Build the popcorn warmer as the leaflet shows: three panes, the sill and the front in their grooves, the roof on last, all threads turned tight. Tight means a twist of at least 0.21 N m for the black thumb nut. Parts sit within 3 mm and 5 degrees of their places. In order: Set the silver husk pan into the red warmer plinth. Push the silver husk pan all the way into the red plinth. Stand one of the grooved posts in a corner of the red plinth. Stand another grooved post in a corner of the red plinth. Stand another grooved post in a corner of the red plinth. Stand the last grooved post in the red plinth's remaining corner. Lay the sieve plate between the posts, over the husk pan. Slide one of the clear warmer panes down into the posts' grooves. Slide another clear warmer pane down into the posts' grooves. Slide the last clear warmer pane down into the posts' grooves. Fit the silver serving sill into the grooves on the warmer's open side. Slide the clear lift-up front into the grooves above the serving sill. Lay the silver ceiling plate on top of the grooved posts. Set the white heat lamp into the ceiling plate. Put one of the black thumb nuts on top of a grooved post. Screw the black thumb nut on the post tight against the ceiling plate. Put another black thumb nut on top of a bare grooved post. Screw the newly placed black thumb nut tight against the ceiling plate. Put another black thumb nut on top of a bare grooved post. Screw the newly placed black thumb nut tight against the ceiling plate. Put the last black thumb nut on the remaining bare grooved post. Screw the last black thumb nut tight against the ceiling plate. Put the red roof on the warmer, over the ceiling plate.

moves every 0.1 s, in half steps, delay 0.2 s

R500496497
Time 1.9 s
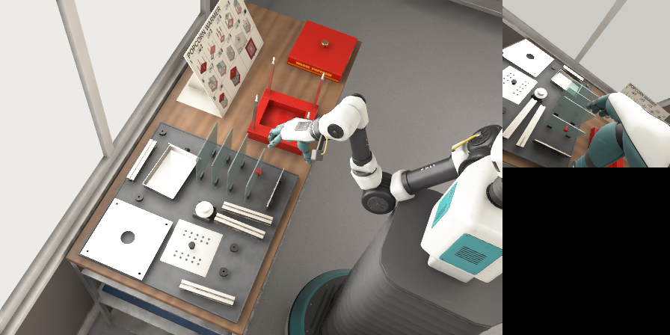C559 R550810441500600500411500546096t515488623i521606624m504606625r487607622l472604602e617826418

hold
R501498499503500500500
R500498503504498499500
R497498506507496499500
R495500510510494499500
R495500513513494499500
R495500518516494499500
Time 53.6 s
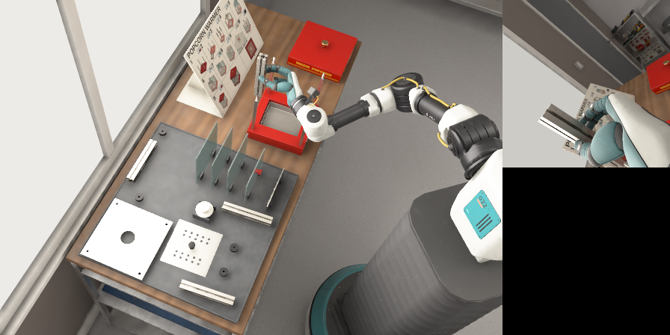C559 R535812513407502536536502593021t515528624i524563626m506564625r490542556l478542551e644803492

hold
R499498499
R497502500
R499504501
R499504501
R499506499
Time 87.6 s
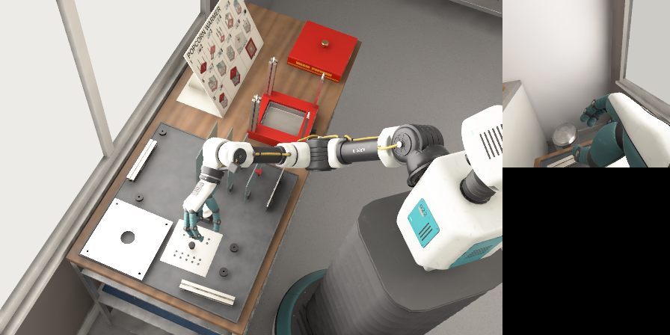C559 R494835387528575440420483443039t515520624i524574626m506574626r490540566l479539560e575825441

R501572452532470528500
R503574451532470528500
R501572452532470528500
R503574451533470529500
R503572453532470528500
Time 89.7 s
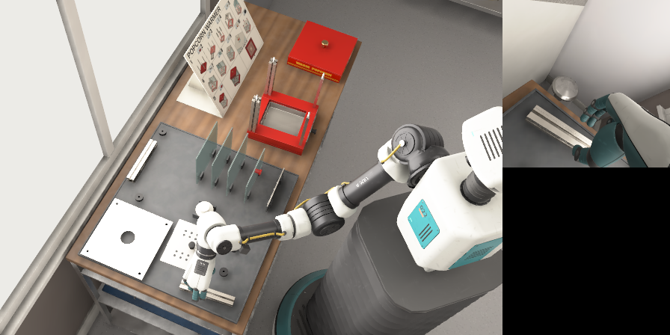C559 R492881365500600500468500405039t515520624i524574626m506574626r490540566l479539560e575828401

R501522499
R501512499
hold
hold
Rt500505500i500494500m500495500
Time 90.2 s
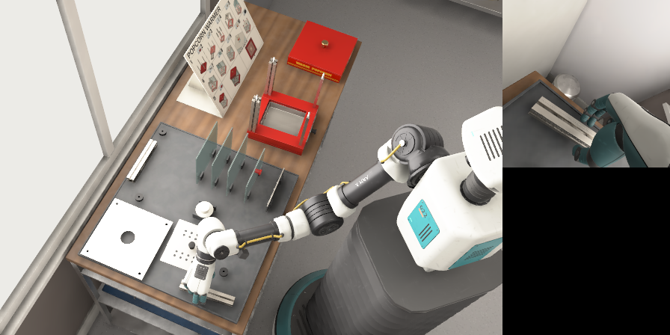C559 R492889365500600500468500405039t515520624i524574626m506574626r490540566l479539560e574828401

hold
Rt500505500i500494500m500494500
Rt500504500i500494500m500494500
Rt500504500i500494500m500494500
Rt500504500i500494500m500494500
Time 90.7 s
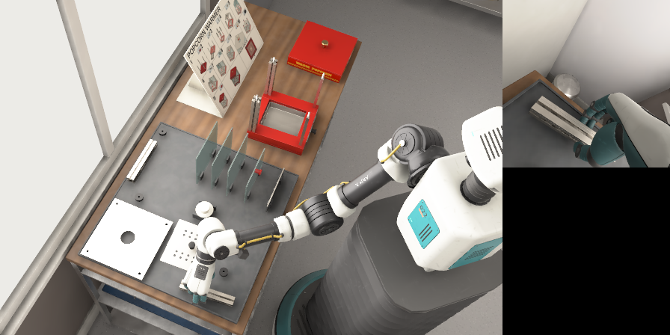C559 R492889365500600500468500405026t515526624i524567626m506567626r490540566l479539560e574828401

Rt500503499i500497499m500498499
Rt501513496i499493497m500494497r500500498l500501498
Rt502522493i498489496m499491495r500500497l501500497
Rt502525492i498488496m499489495
R503494497r500500497l501500497
R503484497i498488496r500500497
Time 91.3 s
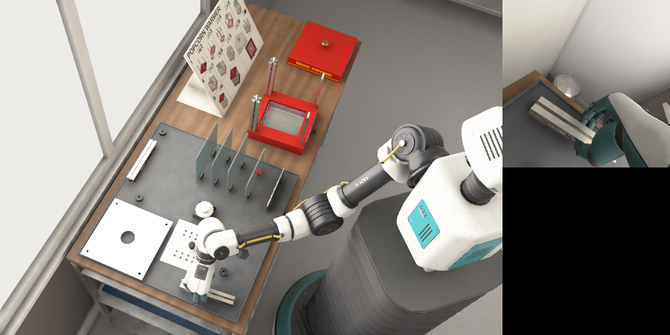C559 R492889365500600500468500405021t515528624i524563625m506564625r490540564l479539557e574828401

R503472497l500500497
R501454499r500500497l500500498
R503442500
R503446500r500501497l500501498
R503462500
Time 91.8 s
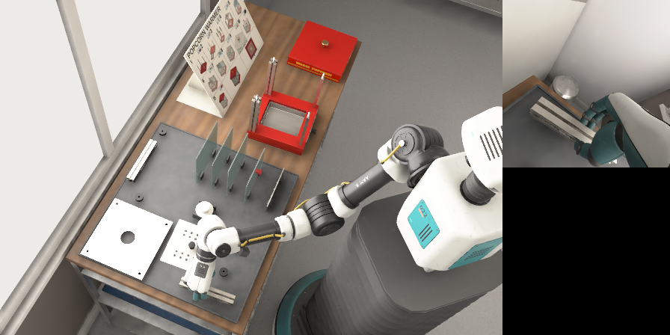C559 R492881365500600500468500405021t515528624i523564625m506564625r490540560l479539554e575828401

R501480499
Rr500501498l500501499
hold
hold
Rr500501499l500501499 B499500499
B494501491
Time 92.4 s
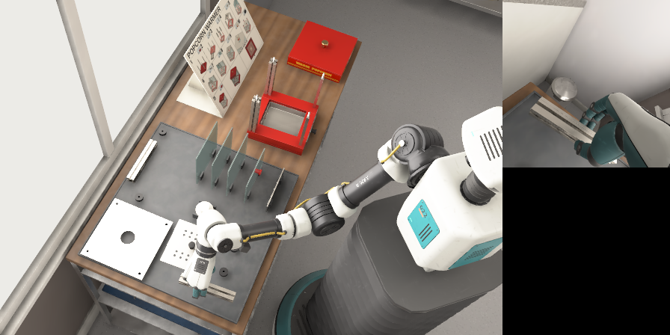C559 R492876365500600500468500405021t515528624i523564625m506564625r490541557l478541552e575828401

R504494499 B485504476
B474507459
B465509446
B459510437
B458511435
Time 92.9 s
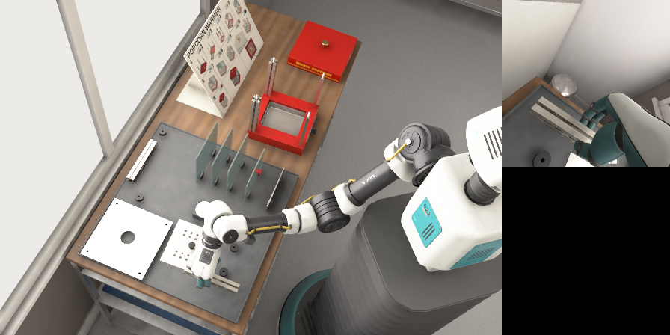C559 R500877379500600500460500409021t515528624i523564625m506564625r490542556l478542551e591829408

B459511436
B464509444
B472507455
B482505470
B492502487
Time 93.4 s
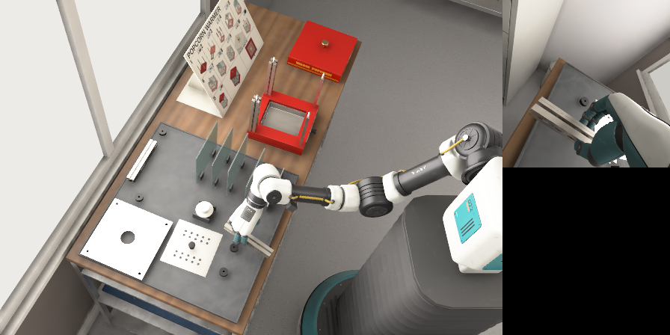C559 R528876409500600500440500420021t515528624i523564625m506564625r490542556l478542551e619828417

hold
hold
hold
hold
Rt501524492m500490496r499501500
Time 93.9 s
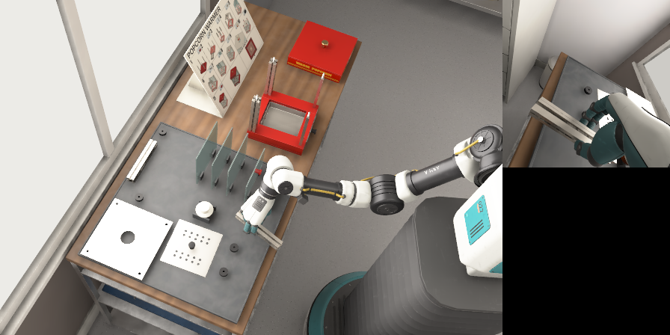C559 R531876413500600500437500422021t515528624i523564625m506564625r490542556l478542551e622828418

hold
hold
hold
R501482499
R504464502
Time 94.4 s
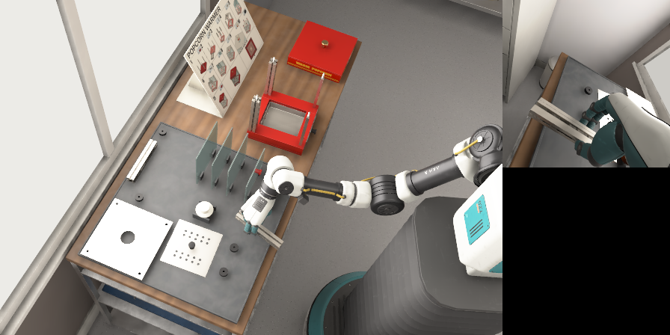C559 R532876413500600500437500422021t515528624i523564625m506564625r489543556l478542551e622828417

R510440513507504502500
R518420527511508503500
R527406546518512505500
R534402562525514506500
R537400575530518505500
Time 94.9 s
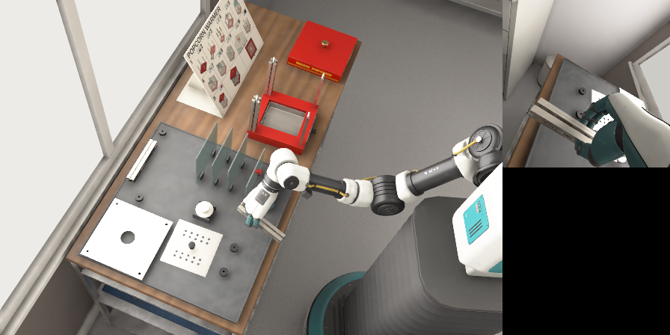C559 R534863418498600505434503425021t514528624i523564625m506564625r489543556l478542551e625830418

R540402578531520507500
R540404580532520508500
R543408583534520507500
R544414588534522507500
R544420590537522507500
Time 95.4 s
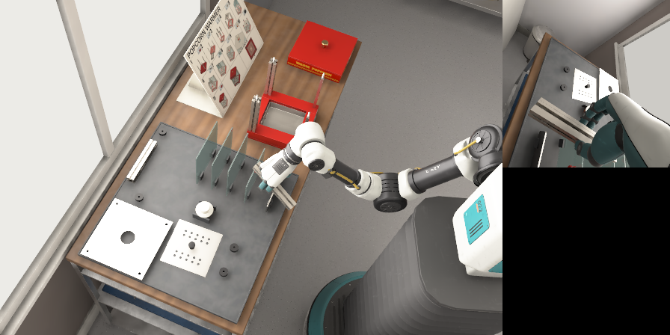C559 R544838439494594532422516439021t514528624i523564625m506564625r489543556l478542551e626831423

R545424595538522508500
R548428598539524510500
R549436599539524510500
R549442602541524508500
R549452605542526510500
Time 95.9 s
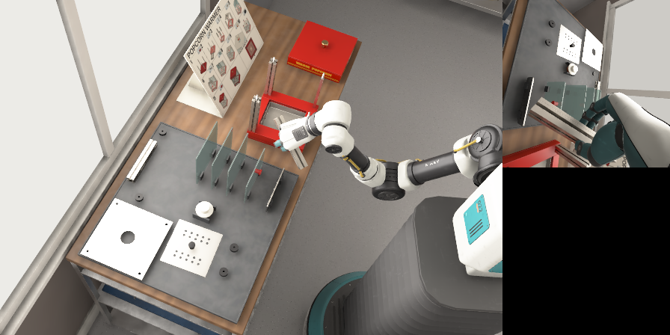C559 R556819465497579561410525464021t514528624i523564625m506564625r489543556l478542551e628830434

R549460608544526511500
R551472609545526510500
R552478610545526510500
R552488610542526510500
R552498610544526511500
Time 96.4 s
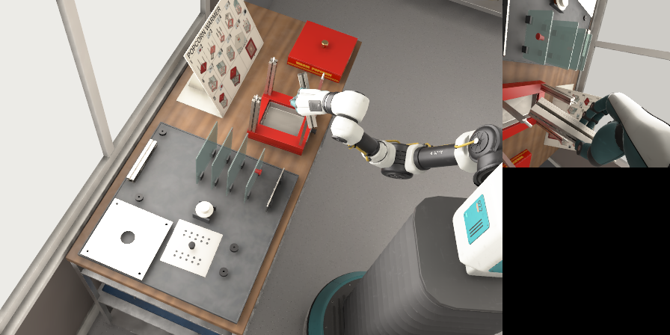C559 R569808494509551586403524495021t515528624i523564625m506564625r489543556l478542551e644830455

R550512612544526511500
R548520609542526510500
R544524602539524510500t503524491i499488496
R538522587535520508500
R526516563525514506500
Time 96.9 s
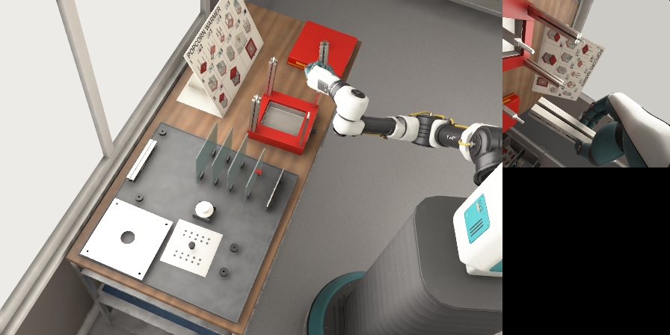C559 R583809525527518595404511526021t515528624i523564625m506564625r489543556l478542551e668820475

R516508537515510505500
R508502517
R503498503503502500500
hold
hold
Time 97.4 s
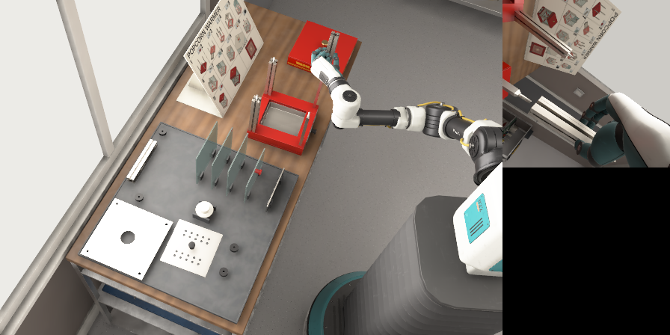C559 R588812537536504593407502536021t515529624i524564625m506564625r489543556l478542551e671817477

hold
hold
hold
R499496499
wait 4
R500498500
R500500503
R500502506
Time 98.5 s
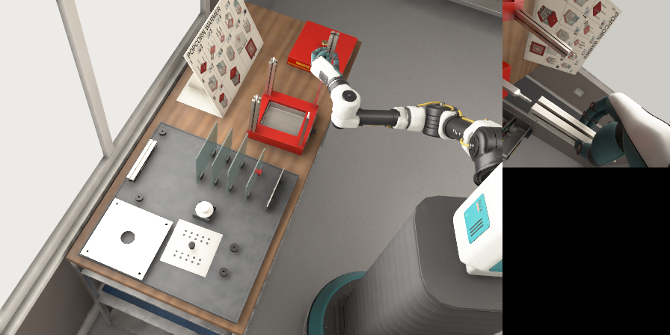C559 R588812538536504593407502536021t515529624i524564625m506564625r489543556l478542551e671817477

hold
R500498500
R500500497
R500504497
R500506497
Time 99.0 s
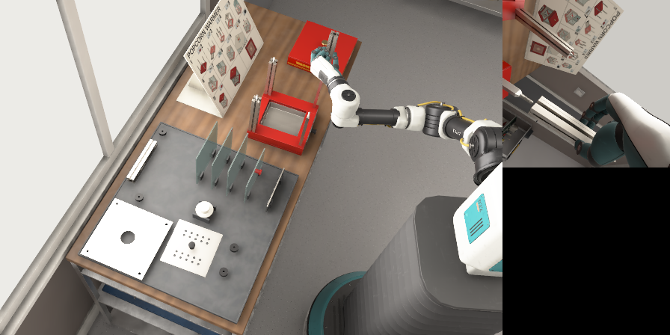C559 R588813539536504593407502536021t515529624i524564625m506564625r489543556l478542551e671817477

R499506499
R500508497
R500508497
R500508497
R500506497
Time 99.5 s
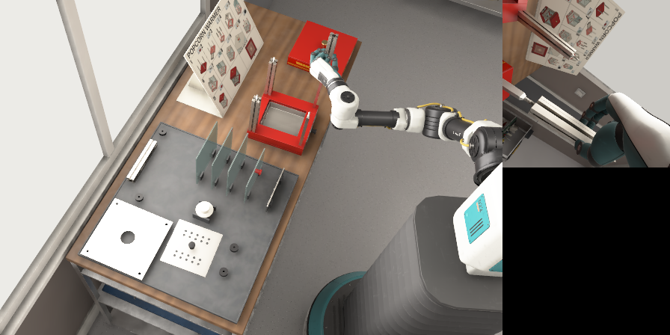C559 R588816539536504593407502536021t515529624i524564625m506564625r489543556l478542551e671818476

R500506497
R500508497
R500508497
R499506499
R499506499
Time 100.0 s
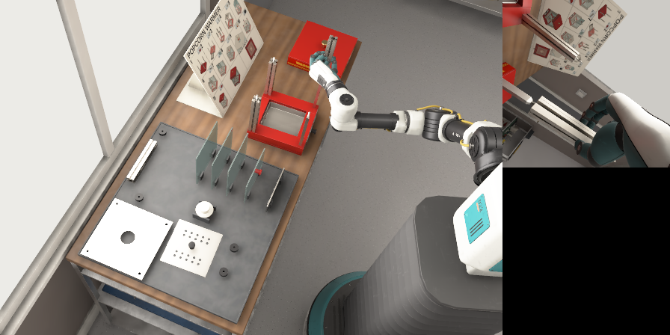C559 R588819539536504593407502536021t515529624i524564625m506564625r489543556l478542551e671820474

R500508497
R500506497
R501506499
hold
R500500497
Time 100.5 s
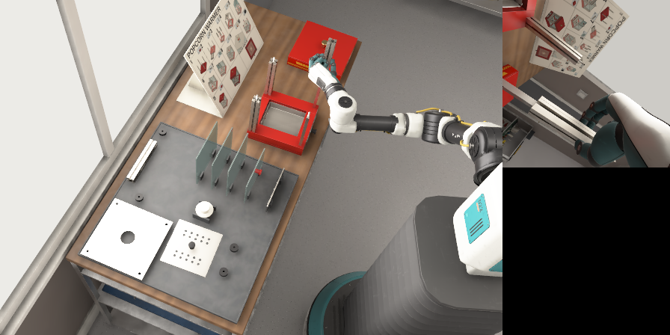C559 R588822539536504593407502536021t515529624i524564625m506564625r489543556l478542551e671821473

Rt503523492i498487496
hold
hold
R502504496503498500500
R500514494
R502532493504498502500
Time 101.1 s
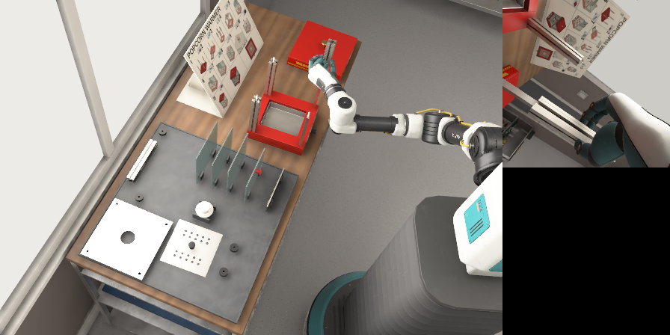C559 R588823539536503593407502536021t515528624i524564625m506564625r489543556l478542551e671821473

R500546492507496502500
R502564493
R502572493506498500500
R500580494
R500584497
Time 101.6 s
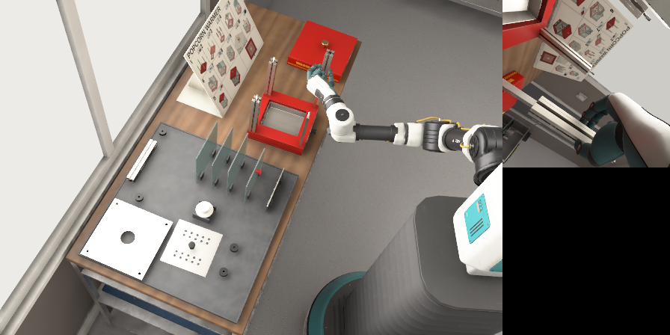C559 R589837538534499594406500534021t516528624i524564625m506564625r489543556l478542551e671827466

R500582497500498500500
R500578497
R501564499
R501548499
R499528499
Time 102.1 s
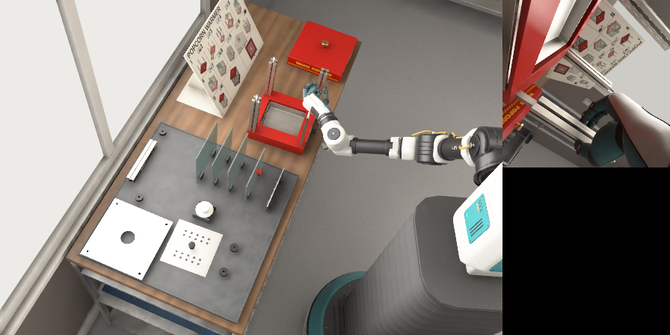C559 R589858537533498594406499533021t516528624i524564625m506564625r489543556l478542551e666832459

R500514497
hold
hold
Rt502518495i499490497m500492497
Rt501506499i500497499m500497499
Rt500499500i500501500m500501500
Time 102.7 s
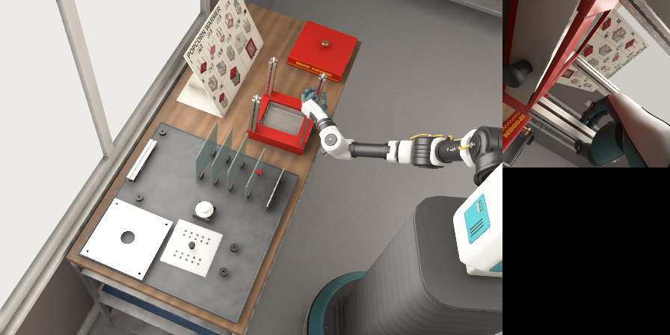C559 R588862537533499594406499533021t515528624i524564625m506564625r489543556l478542551e664832458

Rt500497500i500503500m500503500
Rt500495500i500505500m500505500
Rt500492500i500509500m500509500r500499502l501498504
Rt500495500i500507500m500507500r500498506l500499503
R499496499i500504500m500504500r500499504l501498506
Rl500500503
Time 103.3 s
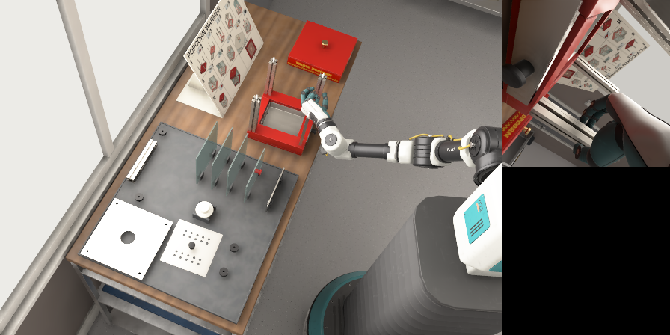C559 R589863537533499594406499533038t515520624i524573626m506573625r490542559l478540553e664833457

Rr500500502l500500503
Rl500500502
Rr500500502
Rr500500502
Rr500500502l501500501
R501492499r500500502
R500480497
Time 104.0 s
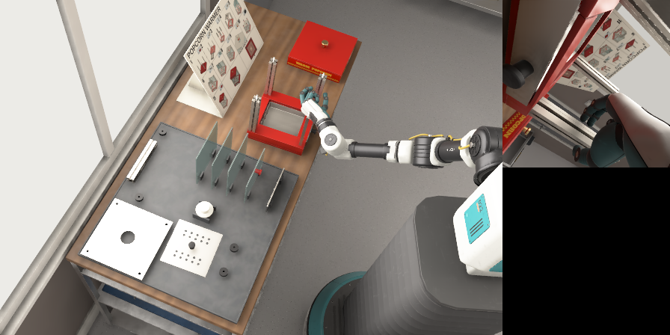C559 R588863537533499594406499533039t515520624i524574626m506574625r490541564l478540558e664832457

R500462497l501499501
R500438500499500501500r500499501
R500418500497502503500
R496402507491504508500
R493398513483508514500
